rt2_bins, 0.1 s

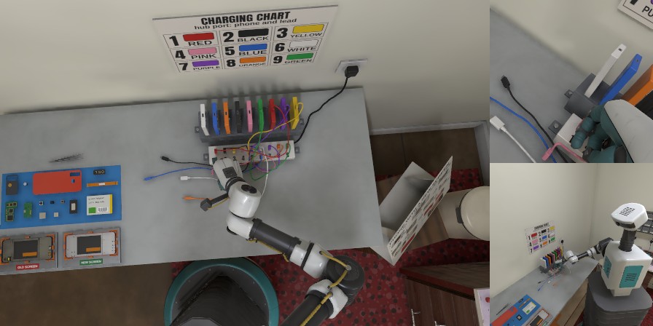R 387 -422 909, 13 18 -97, 89 -45 3, 10, tips 17 29 106, 18 65 108, 6 43 75, -10 40 66, -21 39 60. Base. Camera 206 -383 2091, 13 -11 -99, -69 -72 -1

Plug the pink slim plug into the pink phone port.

0 131 131 130 111 134 124 229 128 128 128 128 128 128 128 128 128 128 128 128 128 128 128 128 128 128
